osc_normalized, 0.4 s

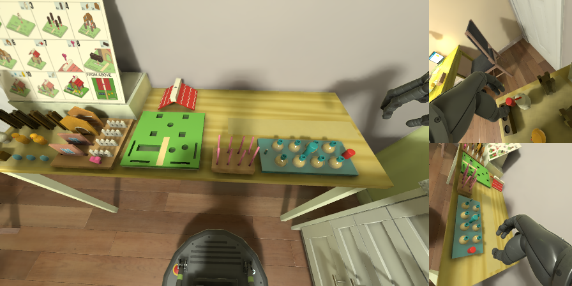R 411 -398 993, 16 -2 -99, 57 82 8, 31, tips 15 24 124, 23 69 125, 6 70 125, -10 40 66, -21 39 60. L 418 750 865, 0 0 -100, 11 -99 0, 35, tips 15 -22 125, 24 -72 125, 6 -71 125, -10 -40 66, -21 -39 59. Base. Camera 164 3 1236, 57 2 -82, 2 -100 0

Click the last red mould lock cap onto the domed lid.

[0.000, 0.000, 0.000, 0.000, 0.000, 0.000, 0.35, 0.000, 0.000, 0.000, 0.000, 0.000, 0.000, 0.000, 0.000, 0.000, 0.000, 0.000, 0.000, 0.000, 0.000, 0.000, 0.000, 0.001, -0.030, 0.000, 0.000, 0.000, 0.28, 0.000, 0.000, 0.000, 0.000, 0.000, 0.000, 0.000, 0.000, 0.000, 0.000, 0.000, 0.000, 0.000, 0.000, 0.000, 0.000, 0.000, 0.000]
